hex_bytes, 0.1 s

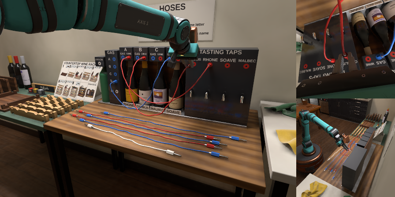R 178 126 828, 39 63 67, -87 1 50, 15. Camera 427, -1 32 95, 100 3 0

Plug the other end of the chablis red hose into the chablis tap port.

7EE80181C7F87FE7F9FEF
